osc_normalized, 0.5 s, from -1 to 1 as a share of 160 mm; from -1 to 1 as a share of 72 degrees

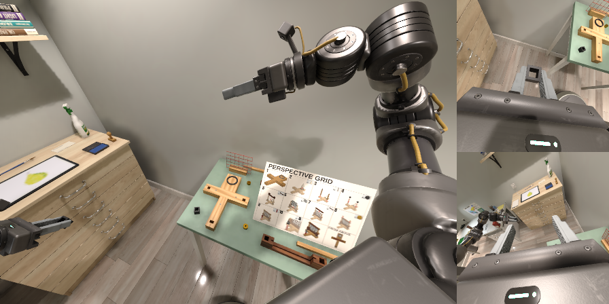R 475 -195 1399, 58 72 -38, 69 -68 -24, 76. L 564 378 1027, 54 -48 -70, -66 -75 0, 26. Base. Head -23 39. Camera 129 -33 1522, 71 -30 -63, -39 -92 0

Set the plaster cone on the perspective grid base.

[-0.052, -0.680, -0.296, -0.016, 0.231, -0.148, -0.38, 0.000, 0.000, 0.000, 0.000, 0.000, 0.000, 0.98, 0.000, 0.000, 0.000, 0.000, 0.000]
